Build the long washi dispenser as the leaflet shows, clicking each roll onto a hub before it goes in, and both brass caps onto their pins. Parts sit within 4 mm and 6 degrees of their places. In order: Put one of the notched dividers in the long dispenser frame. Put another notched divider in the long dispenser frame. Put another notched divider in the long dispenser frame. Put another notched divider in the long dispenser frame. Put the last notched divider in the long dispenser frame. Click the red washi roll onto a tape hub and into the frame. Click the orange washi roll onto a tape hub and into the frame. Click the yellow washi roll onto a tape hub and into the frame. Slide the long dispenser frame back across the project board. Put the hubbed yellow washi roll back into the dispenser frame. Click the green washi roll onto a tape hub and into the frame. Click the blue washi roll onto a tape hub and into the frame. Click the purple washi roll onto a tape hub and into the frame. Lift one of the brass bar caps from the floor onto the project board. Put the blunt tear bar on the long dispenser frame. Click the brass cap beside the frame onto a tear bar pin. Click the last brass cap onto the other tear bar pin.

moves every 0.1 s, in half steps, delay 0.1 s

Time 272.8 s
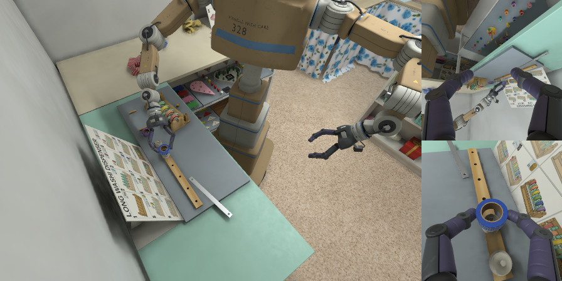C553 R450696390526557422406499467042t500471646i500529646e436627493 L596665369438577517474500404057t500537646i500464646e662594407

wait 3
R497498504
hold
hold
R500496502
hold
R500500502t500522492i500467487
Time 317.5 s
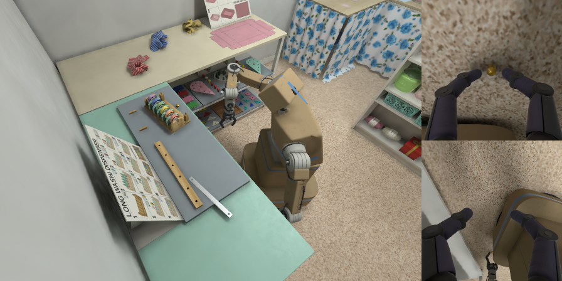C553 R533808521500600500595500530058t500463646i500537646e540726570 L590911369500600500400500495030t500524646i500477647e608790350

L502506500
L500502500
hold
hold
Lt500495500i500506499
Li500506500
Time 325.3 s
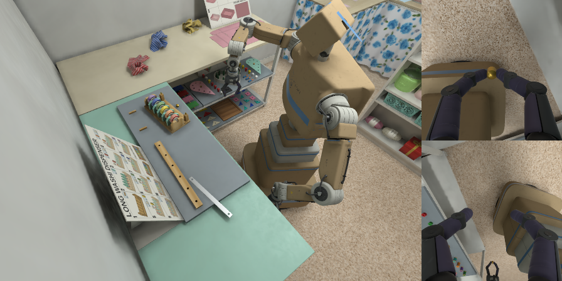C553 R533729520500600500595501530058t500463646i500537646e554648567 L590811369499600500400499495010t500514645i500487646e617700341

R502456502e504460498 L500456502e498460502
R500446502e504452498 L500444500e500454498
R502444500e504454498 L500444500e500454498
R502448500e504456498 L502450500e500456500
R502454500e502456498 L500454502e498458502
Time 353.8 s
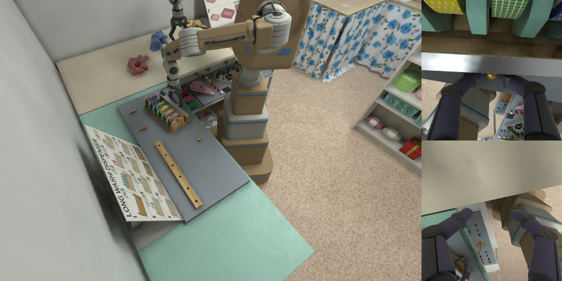C553 R457669563501600500594499533058t500463646i500537646e480587608 L456708471500600500424500565010t500513646i500486646e486603440

L502478498
L504458498500498500500
L505434493500490500500
L510420485500478500500
L518426470500456500500
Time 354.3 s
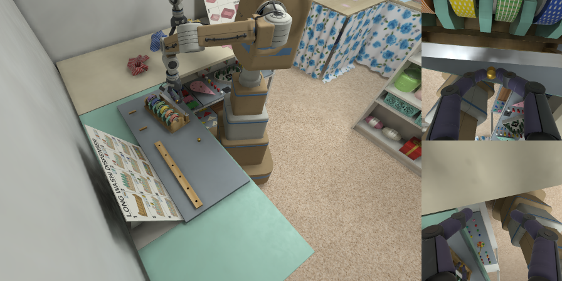C553 R457669563501600500594499533058t500463646i500537646e480587608 L456698470499600500421499561010t500513646i500486646e486597437

L528442452500438498500
L533460440502426498500
L536478435502424500500
L538492435502422498500
L537500437500424498500
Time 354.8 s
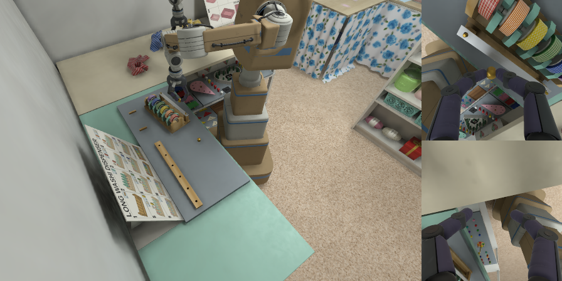C553 R457669563501600500594499533058t500463646i500537646e480587608 L463687456499600501400499506010t500513646i500486646e489591418

L534506446500430498500
L530510452500434500500e521510457
L520512465502450500500
L514514480502466498500
L507508491500484498500
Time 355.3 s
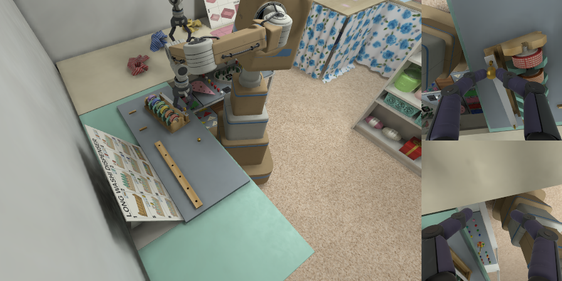C553 R458669563501600500594500533058t500463646i500537646e480587608 L470690444499600501412500452010t500513646i500486646e495594404

hold
hold
L502496500500500500500
L502498500t500488495i500519492
L502500500498500502500t500482492i500526487
L504502502t500482491i500527486
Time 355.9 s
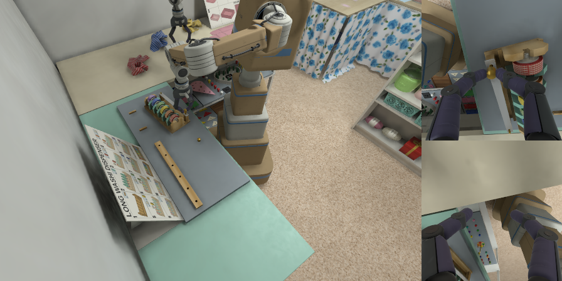C553 R458669563501600500594499533058t500463646i500537646e480587608 L470691443500600501415500448010t500513646i500486646e495595403

L504504502498500500500t500481491i500528486
L504506500498500500500
L502510500
L502512500
L502514500
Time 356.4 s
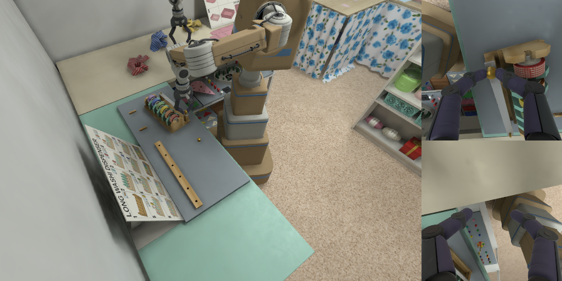C553 R458669563501600500594499533058t500463646i500537646e480587608 L470693443499600499415499448009t500512646i500486646e495596404

L502514500
L502512500
L502514500
L502512500
hold
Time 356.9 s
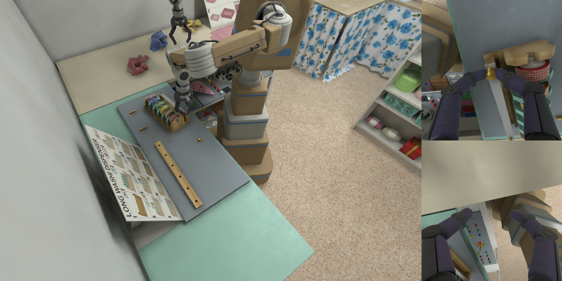C553 R458669563501600500594500533058t500463646i500537646e480587608 L470695443499600499415498448009t500512645i500486646e495598405

hold
L504502500
L504494500
L504492500
L502492500
L502492500
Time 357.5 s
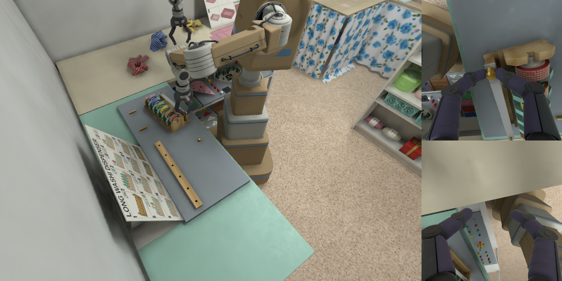C553 R457669563501600500594499533058t500463646i500537646e480587608 L470695443499600499415499448009t500512646i500486646e495598404

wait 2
L502496500t500486494i500522490
L502498500t500495498i500508497
Lt500501500i500499500
L502498500t500503500i500497500
Lt500505500i500495500
Lt500508500i500494500
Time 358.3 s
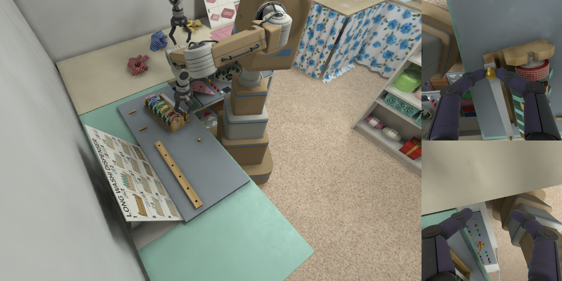C553 R458669563501600500594500533058t500463646i500537646e480587608 L470695443499600499415498448014t500515646i500484647e495598404

Lt500506500
Lt500503500i500498500
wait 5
L502498502
hold
hold
hold
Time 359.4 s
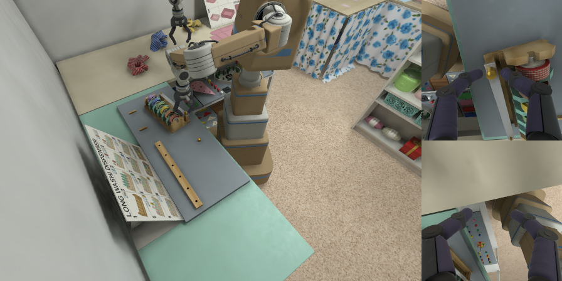C553 R458669563501600500594499533058t500463646i500537646e480587608 L470695444499600499415499448026t500522646i500479647e495598405

L504480500
L507462493500498502500t500502500i500498500
L522460467505490505500
L539470437509482509500
L555486409513476510500
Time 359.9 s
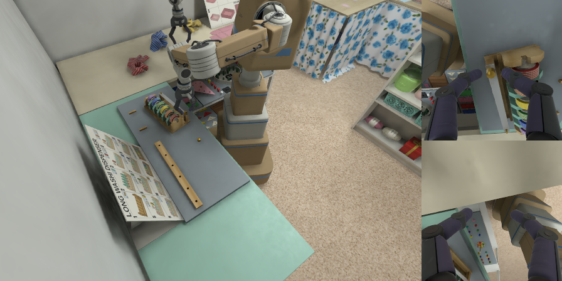C553 R457669563501600500594499533058t500463646i500537646e480587608 L473689439496600501417497444029t500523646i500477647e498595399

L564504396515472510500
L564524396515472510500e630510408
L554534411513476508500
L537540441511484507500
L520540469507490505500
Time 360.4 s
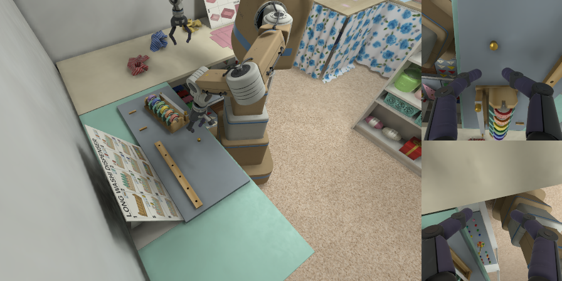C553 R458669563501600500594499533058t500463646i500537646e480587608 L486694414486598512433499426030t500524646i500477647e527596374

L507522489
L504506498
hold
hold
hold
hold
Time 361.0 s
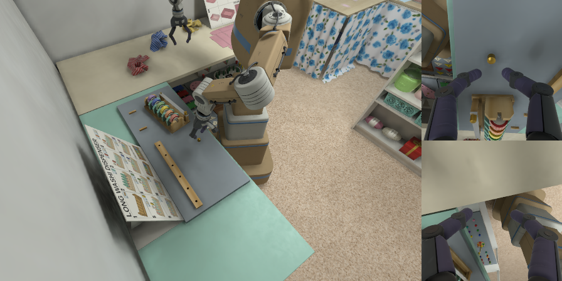C553 R458669563501600500594499533058t500463646i500537646e480587608 L488698412484598513435499424030t500524646i500477647e533598372

L500496504
hold
L500496504
hold
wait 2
L502506502
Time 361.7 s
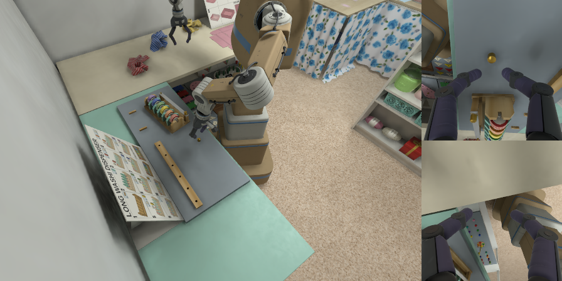C553 R458669563501600500594499533058t500463646i500537646e480587608 L488698412484598513435499424030t500524646i500477647e533598372

L502514500
L502522500
L502526502
L502526502
L502524502
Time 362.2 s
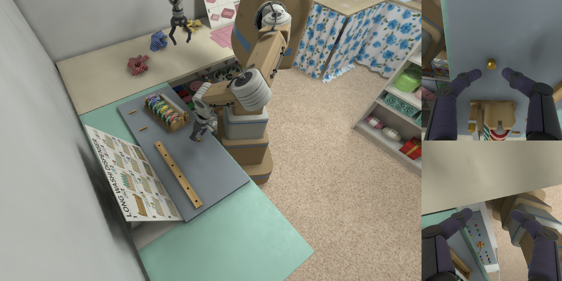C553 R458669563501600500594499533058t500463646i500537646e480587608 L487704412484598513434500424030t500524646i500477647e531601373

L502520502500498500500
L502512502
L502504502
hold
Lt500495500i500505500
hold
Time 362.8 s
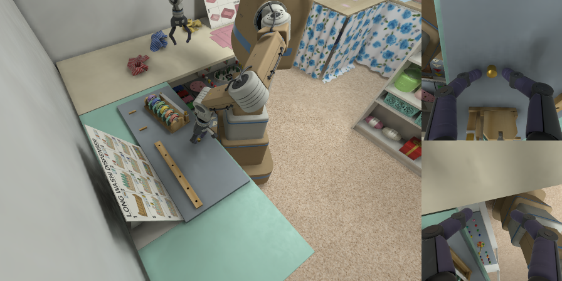C553 R458669563501600500594499533058t500463646i500537646e480587608 L488708412484598513435500424030t500524646i500477647e530603374

Lt500495500i500505500
Lt500495500i500506500
Lt500495500i500506500
Lt500495500
Lt500495500i500507499
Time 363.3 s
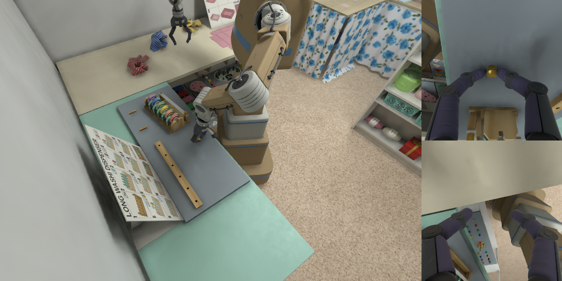C553 R458669563501600500594499533058t500463646i500537646e480587608 L488708412484598514435500424017t500516646i500482647e530603374

Lt500499500i500503499
Lt500496498i500509497
Lt500492496i500515494
Lt500489495i500517493
hold
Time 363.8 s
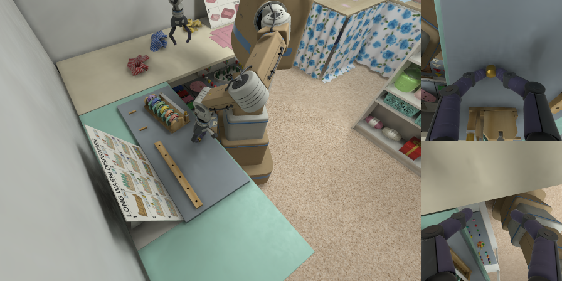C553 R458669563501600500594499533058t500463646i500537646e480587608 L488708412484598513435500424011t500513646i500486647e530603374

Li500517493
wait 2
L500480502
L500462502
L497442508
L488428520
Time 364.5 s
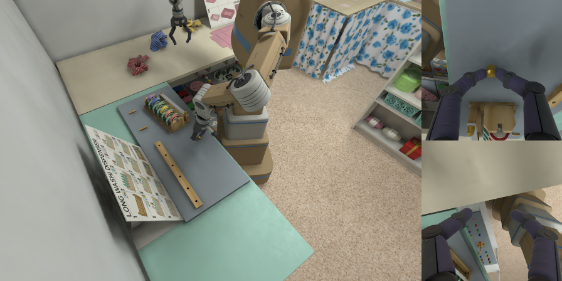C553 R458669563501600500594499533058t500463646i500537646e480587608 L487703412484598513435500424010t500513646i500486647e531602373

L467426544500498500500
L448436569500496498500e421472534
L436452584498496498500e400480553
L430464591498496498500e399484563
L427472597
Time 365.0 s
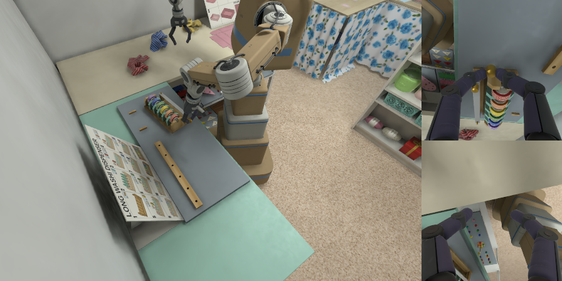C553 R457669563501600500594499533058t500463646i500537646e480587608 L475687428483598513437499422010t500513646i500486647e519595378

L429478595500496500500
L427482596500496500500
L427486596500496500500
L427488597
L427490597500496502500
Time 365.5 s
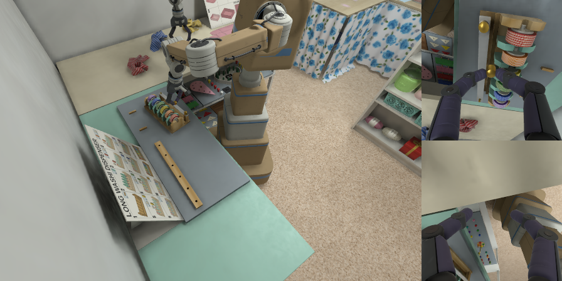C553 R458669563501600500594500533058t500463646i500537646e480587608 L456683453484598512440500420010t500513646i500486647e497594401

L427494596500496502500
L429500593500496502500
L436512584500496502500
L446524571500496502500
L465532543
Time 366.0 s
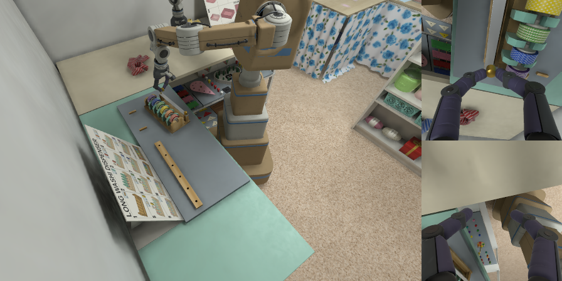C553 R457669563501600500594500533058t500463646i500537646e480587608 L437685478485598512443501418010t500513646i500486647e486596432

L484532518
L496522502
hold
hold
hold
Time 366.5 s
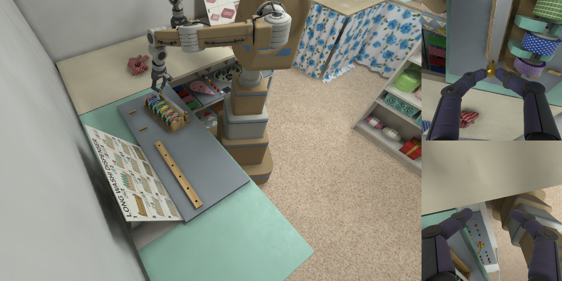C553 R458669563501600500594500533058t500463646i500537646e480587608 L433691482484598511443500418010t500513646i500486647e486601445

hold
hold
L503496496
L505498491
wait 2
L506496497
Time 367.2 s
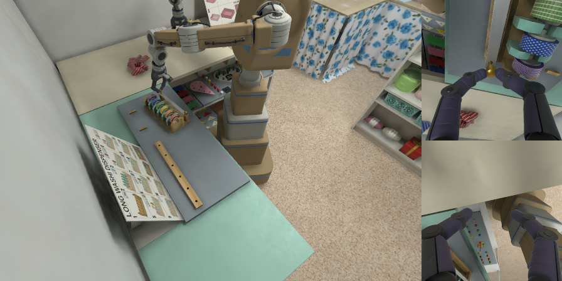C553 R457669563501600500594499533058t500463646i500537646e480587608 L433691481484598511443500418010t500513646i500486647e486601444

hold
Lt500488495i500518492
L506498499t500482491i500526487
L506498499498498498500t500481491i500528486
L506498499
L506500499
L506502497
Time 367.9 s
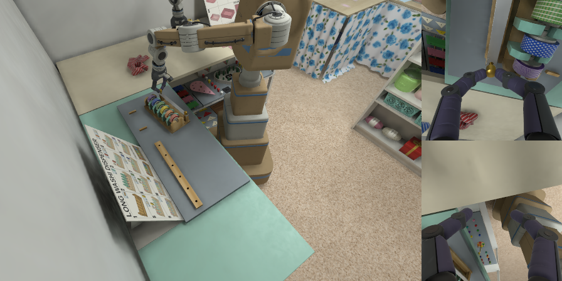C553 R457669563501600500594499533058t500463646i500537646e480587608 L434691482485598510444500417009t500512645i500486646e486601445

L504504498
L504508498
L504510498
L504512498
L506514497
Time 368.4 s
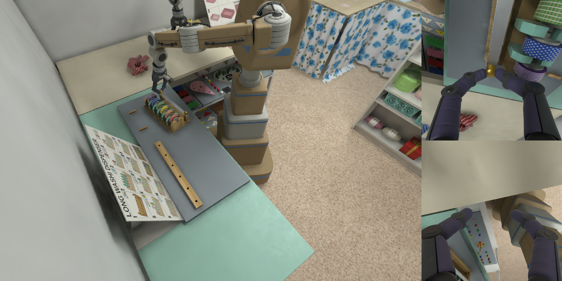C553 R457669563501600500594500533058t500463646i500537646e480587608 L434694482484598510444500417009t500512645i500486646e486603447

L506514497
L506514497
L506512497
L506512497
hold
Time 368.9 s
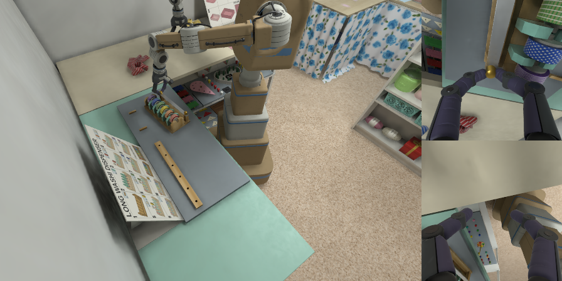C553 R458669563501600500594500533058t500463646i500537646e480587608 L434695482484598510444500417009t500512645i500486646e487604447

hold
hold
hold
L507502495
L508494497
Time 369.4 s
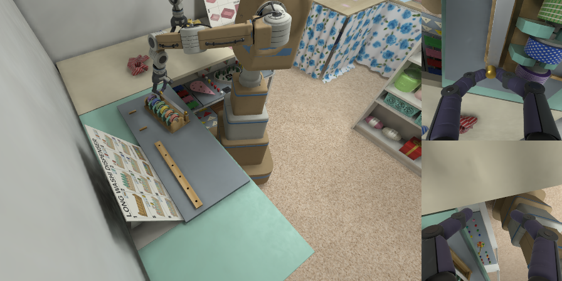C553 R458669563501600500594499533058t500463646i500537646e480587608 L433695482484598511444500417008t500512645i500487646e487604448

L508492497
L508490497
hold
hold
hold
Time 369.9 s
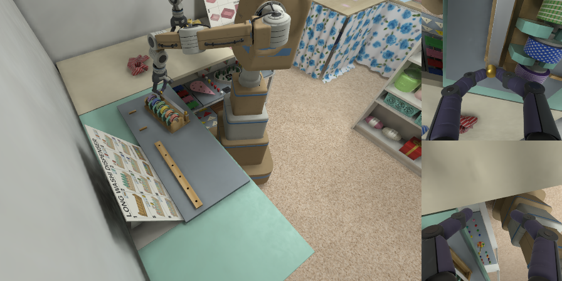C553 R457669563501600500594499533058t500463646i500537646e480587608 L434695482485598510444500417009t500512646i500487646e487604446

L503492496
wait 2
L505496495t500486493i500521490
L505498495t500495498i500507497
L505498495t500501500i500499500
Lt500503500i500497500
Lt500505500i500496500
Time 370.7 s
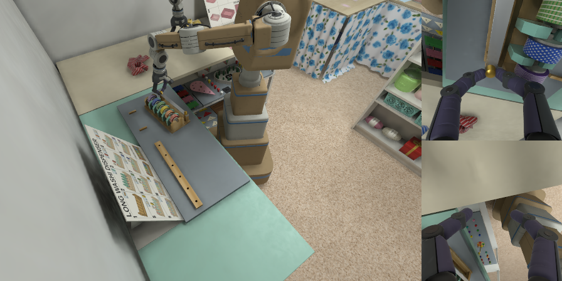C553 R458669563501600500594500533058t500463646i500537646e480587608 L434695482484598510444500417011t500513646i500485647e487604446

Lt500508500i500494500
hold
L504498500i500498500
hold
hold
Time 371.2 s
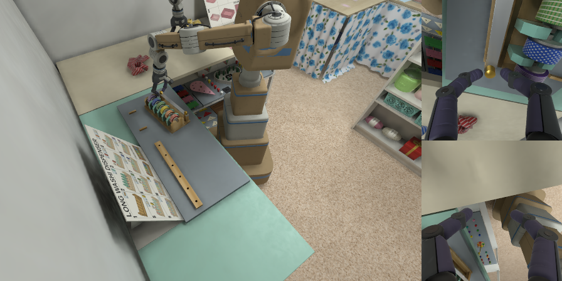C553 R457669563501600500594499533058t500463646i500537646e480587608 L434695482485598510444500417026t500521646i500478647e487604447

hold
L506480497
L506462497t500506500i500494500
L508444497t500514500i500486500
L512428501t500513500e494448485
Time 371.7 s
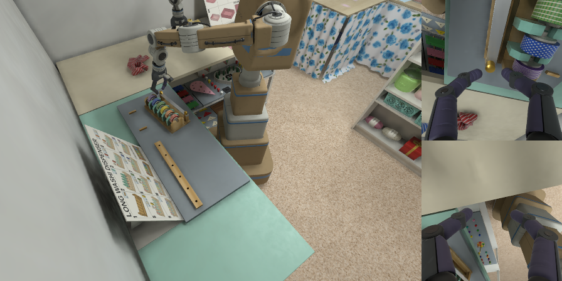C553 R457669563501600500594499533058t500463646i500537646e480587608 L434690482484598510444500417032t500525646i500476647e486602445

L528412501e495440472
L547404502e497442462
Re498506496 L567408508e505440457
L586426510500502498500e508434465
L592444509e511440473
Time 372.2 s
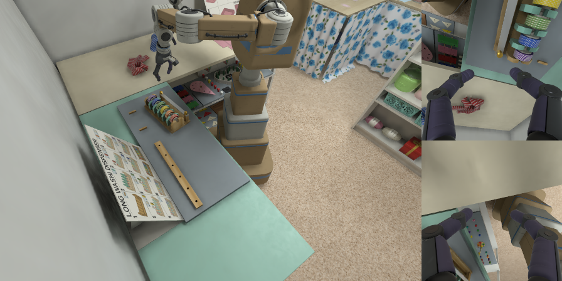C553 R458670563501600500594499533058t500463646i500537646e480587608 L445668483483598510444499417054t500536646i500465647e486586435

L586456510e512442482
L569480508e507466495
L547496504
L525502503
hold
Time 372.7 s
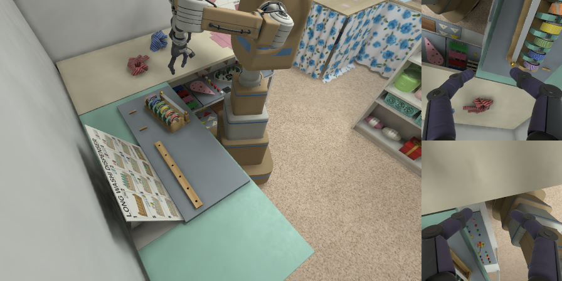C553 R458669563501600500594499533058t500463646i500537646e480587608 L462661485484598510443499418054t500536646i500465647e488575430

hold
hold
hold
hold
L504498500
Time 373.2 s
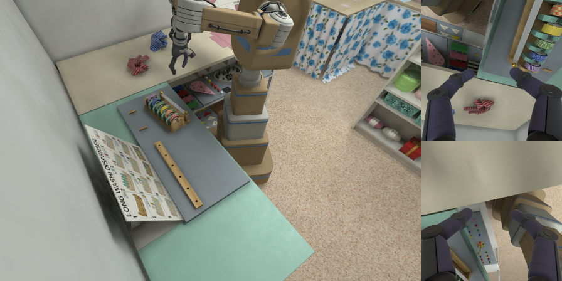C553 R458669563501600500594500533058t500463646i500537646e480587608 L462661485485598510443500418054t500536646i500465647e488575430

hold
hold
hold
hold
hold
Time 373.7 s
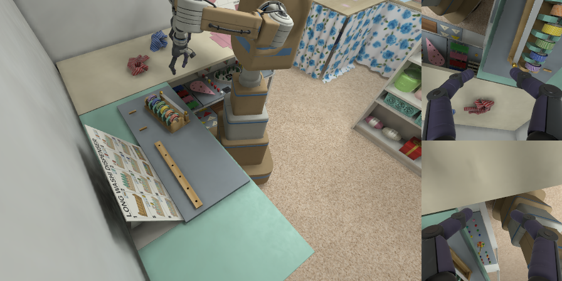C553 R457669563501600500594499533058t500463646i500537646e480587608 L462662485485598510443500418054t500536646i500465647e488575430

done
